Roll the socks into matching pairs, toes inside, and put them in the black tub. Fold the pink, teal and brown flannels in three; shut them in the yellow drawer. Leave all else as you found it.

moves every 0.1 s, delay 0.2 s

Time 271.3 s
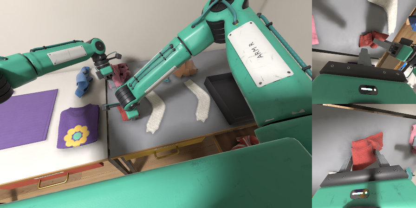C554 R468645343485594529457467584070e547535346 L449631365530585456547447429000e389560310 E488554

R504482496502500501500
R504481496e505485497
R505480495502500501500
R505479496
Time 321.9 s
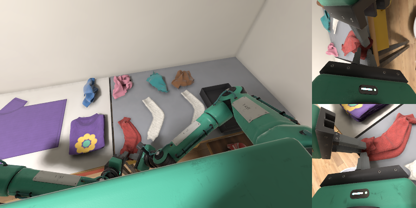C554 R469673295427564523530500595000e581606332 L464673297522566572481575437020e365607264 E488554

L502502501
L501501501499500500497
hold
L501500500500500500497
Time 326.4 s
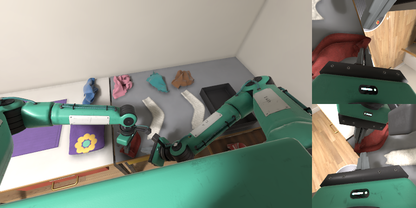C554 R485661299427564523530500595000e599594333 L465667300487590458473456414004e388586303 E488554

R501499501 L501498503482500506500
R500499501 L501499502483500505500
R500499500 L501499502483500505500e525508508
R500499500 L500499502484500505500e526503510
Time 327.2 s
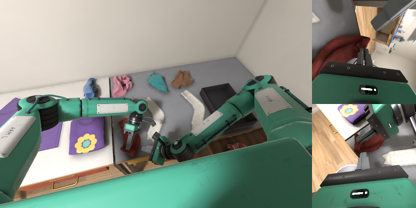C554 R485661300427564523530500595000e599593333 L466667303476556421484417446004e405592309 E488554

hold
L500500499
hold
hold
L499500499
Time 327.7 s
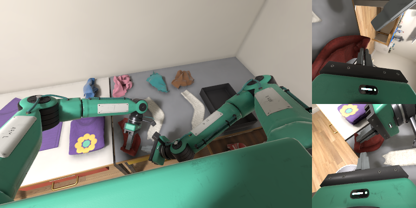C554 R485661300427564523530500595000e599593333 L466667303475556421484417446004e406592310 E488554

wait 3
R500499501 L501495502499500500500e505495504
R501498502 L502492505498500500500e508491507
R501498503 L503491507e509489508
R501498502 L502493507498500500500e509491507
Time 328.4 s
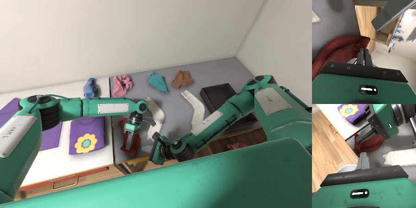C554 R485661301427564523530500595000e599592333 L466667303475556421484417446004e406592310 E488554

R501497502 L502495508
R501498502 L502497507499500501500
R501498503 L502498507499500501500
R501498503 L503499506498500500500
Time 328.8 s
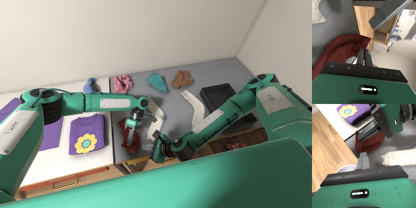C554 R486660302427564523530500595000e600591333 L467664307475554419484416449004e409588313 E488554

R501497503 L503500506498500500500e511500503
R501497503 L502501507e513497505
R501498503 L502503507499500501500e515496505
R500499502 L503504506e514498504
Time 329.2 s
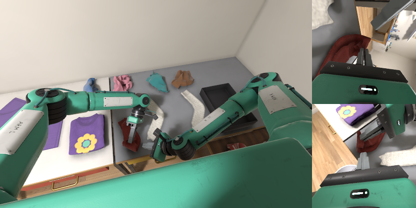C554 R486659304427564523530500595000e601589333 L469663310475551418485414451004e413588314 E488554

R500499500 Le508500502
L500500501
hold
R499499499
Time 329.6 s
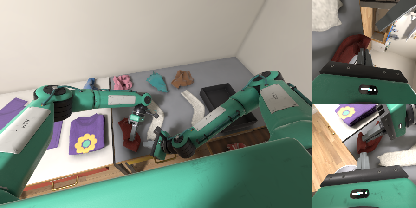C554 R486659305427564523530500595000e602588333 L470665313474550417485414452004e418587315 E488554

hold
hold
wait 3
L499499498499500500500
hold
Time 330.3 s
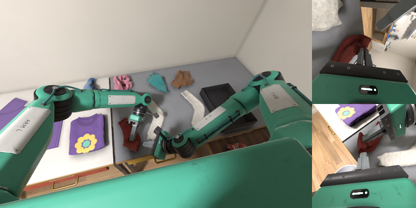C554 R487659305427564523530500595000e602588334 L470665313474550418485414452004e418587315 E488554

hold
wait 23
R499500500 L500503499
R499501500 L500506499
R498501501 L499507499
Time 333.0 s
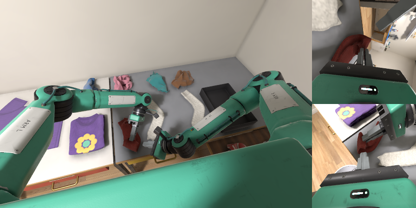C554 R487659305427564523530500595000e602588334 L470665313474550417485413453004e418587315 E488554

R498501501 L499507499
R498501501 L499506499
R499501501e497496503 L499504499
R499501501e497496503 L500503500
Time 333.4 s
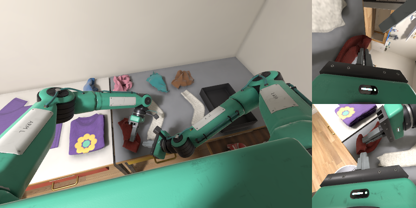C554 R486660306427564523530500595000e602588334 L470668313475550417485413453004e419589315 E488554

R498501501 L500502501
R498501501 L500502502
R499501501 L501501503
R499501501 L502501504
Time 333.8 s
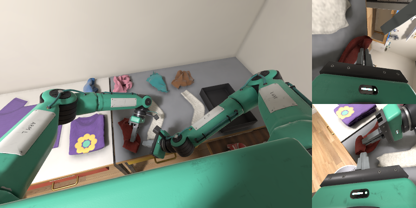C554 R486661307427564523530500595000e601588334 L470670313474550417485413453004e420590314 E488554

R498501501 L502501506
R498501501 L502500506
R499501501 L501500506
R499500500 L501499503
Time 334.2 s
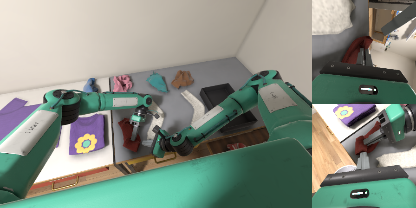C554 R485661308427564523530500595000e600588334 L470671316474550417485413453004e422591315 E488554

L500499501
hold
hold
hold
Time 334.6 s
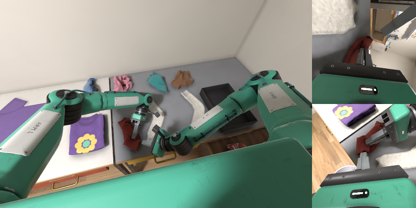C554 R485662308427564523530500595000e600588334 L471671318474550417485413453004e424592315 E488554

hold
hold
L499499498
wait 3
R493500504 L500499501
R487501508 L500500503
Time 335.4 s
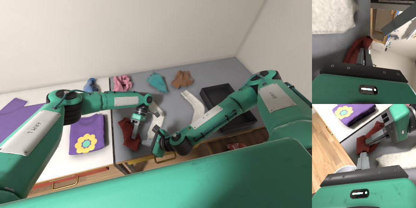C554 R485662308427564523530500595000e600588334 L471671318474550417485413452004e424592315 E488554

R485502508 L500500503
R487503507 L499500502
R490503506 L500500501
R492504505 L500500500
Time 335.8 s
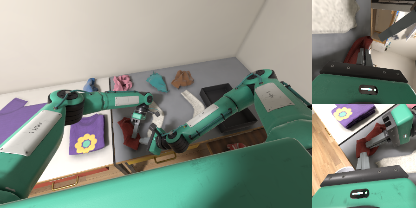C554 R481663311427564523530500595000e597588336 L471671319474550417485413453004e425592315 E488554

R495506504
R496508503
R497511502e495503501
R498513500
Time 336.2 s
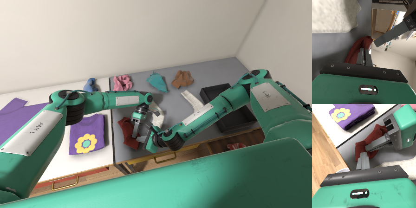C554 R477665314427564523530500595000e594589337 L471671320474550417485413452004e426592315 E488554

R498514500
R499514500
R500509500
R500503499
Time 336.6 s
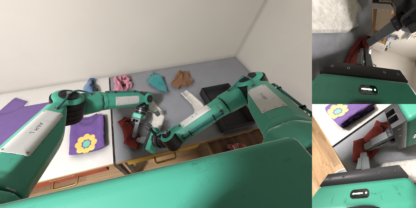C554 R477670314427564523530500595000e592592336 L471671320474550417485413452004e426592315 E488554

hold
hold
L499498498502500499510e500496503
L499497498503500499500
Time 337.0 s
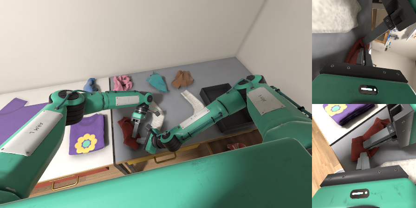C554 R477673315427564523530500595000e592594335 L471671320474550417485413452004e426592315 E488554

L499496498504500499500
L499496499504500499503
L500494502506500498500
L501493505508500498503
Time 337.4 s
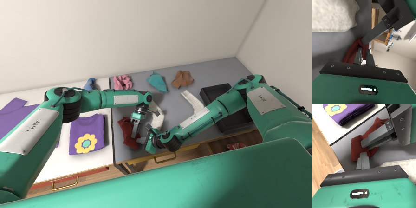C554 R477673315427564523530500595000e592594335 L471670319475554420484416449017e424589315 E488554

L502492508509500497500
L503491510509500497500
L502491509509500497500
L501491507509500497507
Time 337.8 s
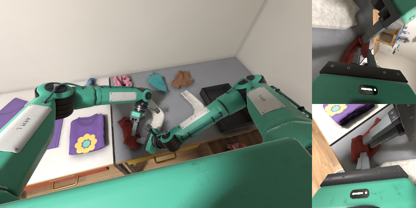C554 R477673315427564523530500595000e592594335 L472667322477563426481423439020e420585316 E488554

L500492503512500496500e484483501
L500493499516500495504e479480500
L498493497517500495500e474480497
L498493496517500494505e473481495
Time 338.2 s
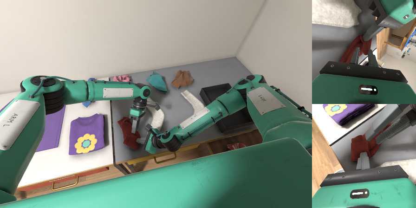C554 R477673315427564523530500595000e592594335 L472664325480576438477435428031e414578317 E488554

L498494495518500494500
L497495493518500495504
L496495490517500495500
L495495489517500495505
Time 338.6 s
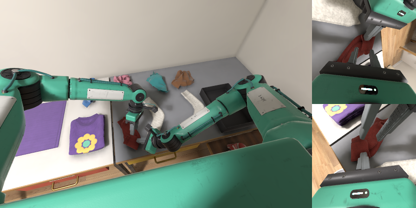C554 R477673315427564523530500595000e592594335 L472662324487591460473458413040e403570315 E488554

L495496487517500494500
L495496486516500495500
L497497490510500497500
hold
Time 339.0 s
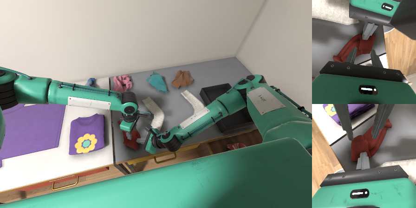C554 R477673315427564523530500595000e592594335 L470660319495599484471484406045e392564311 E488554

hold
hold
hold
hold
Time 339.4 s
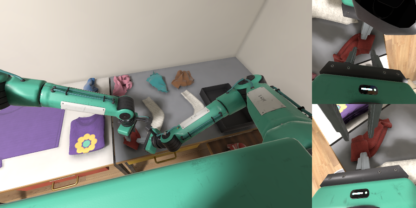C554 R477673315427564523530500595000e592594335 L469660317497599490470490405045e389563310 E488554

L497501490507500498500
L494503482514500496500
L493503480517500494500e481504487
L494504482517500494500e483509487
L496504484517500494500e484515486
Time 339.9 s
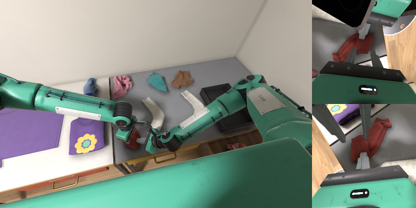C554 R477673315427564523530500595000e592594335 L468661314499600500470500405045e386564307 E488554

L497505487517500495500
L497505489518500495500
L498505491518500495500
L499505494517500494500
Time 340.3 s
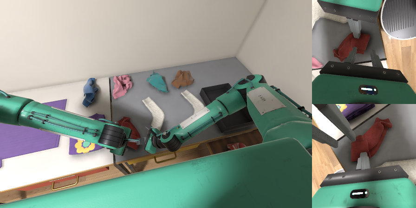C554 R477673315427564523530500595000e592594335 L467662308507597522471523407045e379570302 E488554

L500505497517500494500
L500506499515500495500e489529477
L500507500513500496500e490531474
L500508502513500497500e492527477
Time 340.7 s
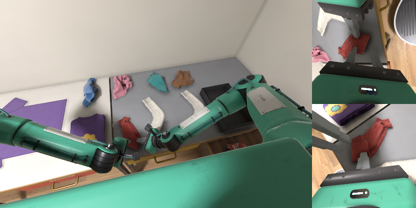C554 R477673315427564523530500595000e593594336 L466665305515586548474550418045e373582294 E488554

L501508503513500497500e494526477
L502508506512500496500e494526475
L502508507511500496500e497521480
L502505507507500498500
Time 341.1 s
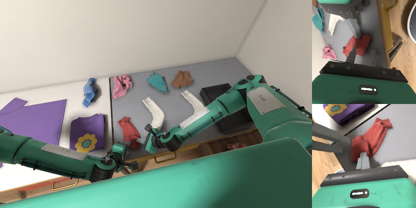C554 R477673315427564523530500595000e593594336 L466669306520575563478566429045e370594284 E488554

L502502507503500499495
L503501507
L503501507500500500495
L503500507
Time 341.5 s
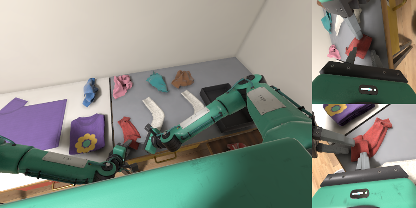C554 R477673315427564523530500595000e593594336 L467671309522567571480574436041e369600279 E488554

L503500506500500500495
L503501504
L502502503500500500495
L501502503
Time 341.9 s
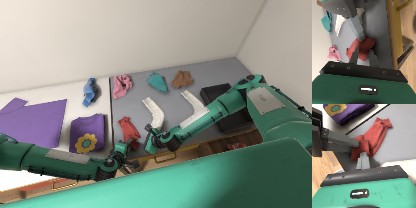C554 R477673315427564523530500595000e592594336 L468672312522567571480574436031e370599280 E488554

L501502503500500500495
L501502502
L501502502500500500495
L501502502
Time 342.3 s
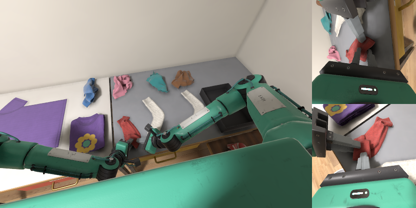C554 R477673315427564523530500595000e592594336 L469673314522567571480574436021e371600281 E488554

L501502502500500500495
hold
L501500500500500500497
hold
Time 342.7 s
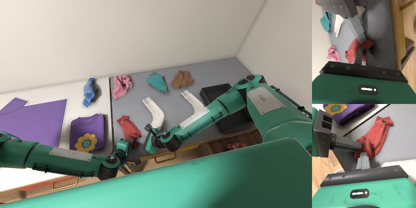C554 R477673315427564523530500595000e592594336 L469674315522567571480574436012e372600281 E488554

L500500499501500500497
hold
hold
hold
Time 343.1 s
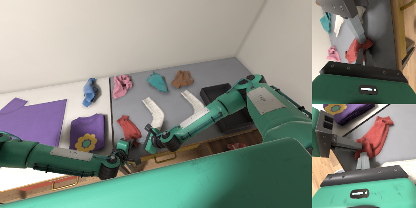C554 R477673315427564523530500595000e592594336 L469674315523567571480575436007e372600281 E488554

R503494499
R505489498
R507487497
R507488496
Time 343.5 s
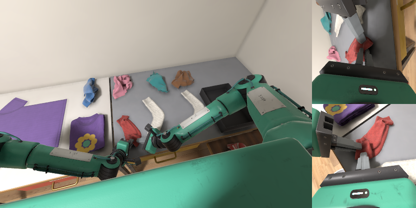C554 R477672315427564523530500595000e593594336 L469674315523566571480575437007e372600281 E488554

R508489496
R509490497e507490501
R510491496
R511491496
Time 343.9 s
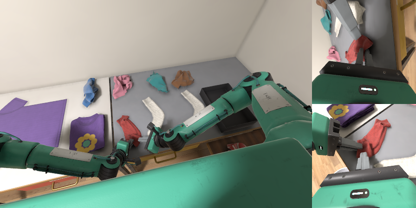C554 R480667314427564523530500595000e597590336 L469674315523566571480575437007e372600281 E488554

R512492495
R513492495
R514493495
R514494495
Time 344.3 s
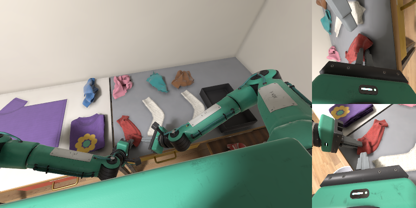C554 R485664313427564523530500595000e601588335 L469674315523566571480575437007e372601281 E488554

R509496496
hold
hold
hold
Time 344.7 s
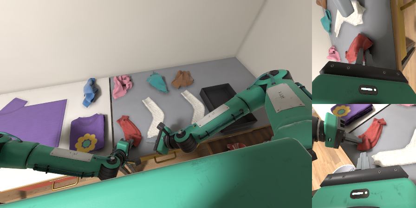C554 R490661311427564523530500595000e607586333 L469674315522566571480575437007e372601281 E488554

L500498499494498502500
L500497500488495503500
L501496500486495503500
L500496500486495503500e508486518
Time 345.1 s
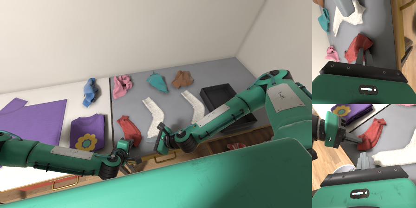C554 R490661311427564523530500595000e607586333 L469674315521569569480572434007e372600282 E488554

L500495500486495503500
L500495500486495503500
L500495500486495503500
L500495500486495503500
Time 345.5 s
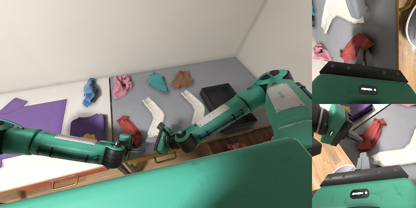C554 R490661311427564523530500595000e607586333 L469672315512584553484554418007e375594289 E488554

R500499500500498500500 L499494500485494502500
R500499500500496500500 L499493502484492501500
R500499500500495500500 L499493503483492501500
R500500500500494500500e497489505 L499492504483492501500
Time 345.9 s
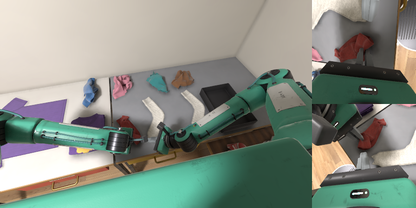C554 R490661311426564521528500596000e607585333 L468670316505594534490535407006e378589294 E488554

R499499502500494500500 L498492504483492500500
R499499502500495500500 L497492505484492500500
R499499502500495500500 L497494505484492500500e506491508
R499499503500495500500 L498494505483492500500
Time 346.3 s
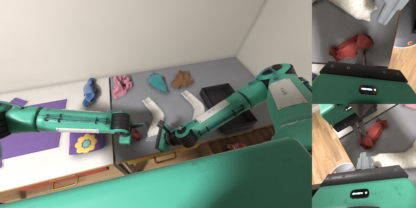C554 R490661312425564515520500598000e606581334 L468667318501599511501511401006e380585298 E488554

R499499504500495500500 L499495505484492499500
R499499504500495500500 L498496505484493497500
R498499504500495500500 L497497505484493496500
R498499505500495500500 L497497505485492497500
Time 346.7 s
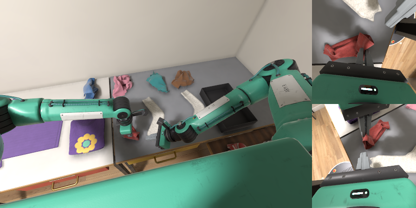C554 R489661313424564509513500599000e606577335 L467665321502599487513487402006e381582300 E488554

R498499506500495500500 L498497506485492497500
R498499506500495500500 L498497506485493496500
R498499506500494499500 L498497506485493496500
R498499507500494499500 L498499506485493496500
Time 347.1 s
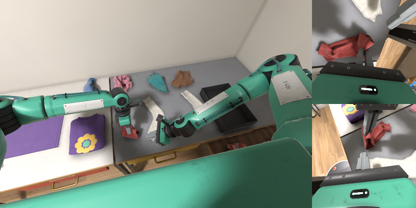C554 R489661316423564504506500600000e605574337 L466664324509594468521467408006e383584300 E488554

R498498508501495500500 L497500507486492496500
R498499508501495500500 L497501507487492495500
R498499508500495500500 L497503507488492495500
R498499509500495500500 L497504507488493495500e509510501
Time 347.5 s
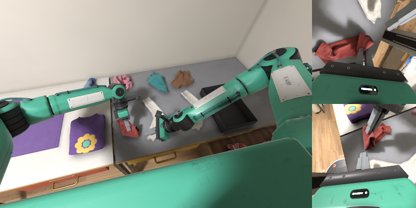C554 R488661320423564498497500600000e603569339 L465664327521583448529444423006e385588300 E488554

R498498509500495500500 L498505506488493495500e510510501
R497498510500495500500 L499505505489493495500
R497498510500495500500 L498504503491493496500
R497499510500495500500 L499504502494494496500
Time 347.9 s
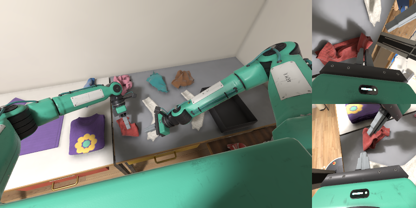C554 R487661324424564492489500599000e600566340 L464666330533570437532429438006e388593300 E488554

R497499510500495500500 L499503502495495496500
R497498511500495500500 L499504501495496497500
R498498512500495500500 L500504501495496497500
R498499511500495500500 L500504500495496497500
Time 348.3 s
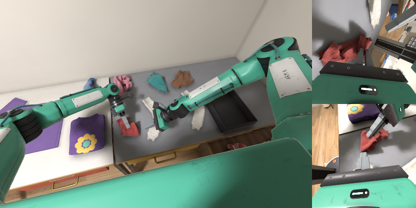C554 R486660329425564486482500598000e598563342 L464668332542561433532421448006e390597299 E488554

R499499506 L500502499497497498500
R499499501
hold
hold
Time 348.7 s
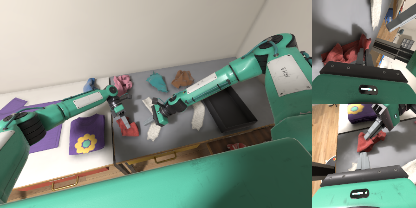C554 R486660333425564481476501597000e595561343 L464669332547556432532417454005e391600298 E488554

hold
hold
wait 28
R491500496 L499500496500498500500
R482500493 L498500494500497500500
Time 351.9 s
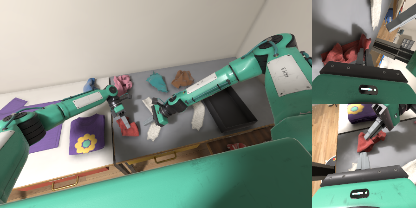C554 R485660333425564482477501597000e595561343 L464669332547556432532417454005e391600298 E488554

R479501492 L497500493500497500500
R480502492 L498500494500497500500
R483503494 L499501494500496501500
R486503495 L500500495501496501500
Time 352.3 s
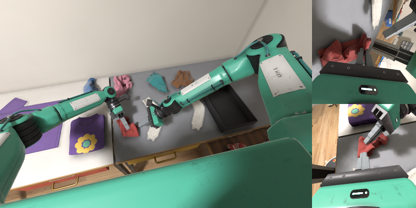C554 R479661330426564482476501597000e590562345 L463670330550556434534417455005e389600296 E488554

R489504496 L500499496501497500500
R491504496 L499499497500497500500
R493506497 L500500498
R494508498 L501500499500499500500
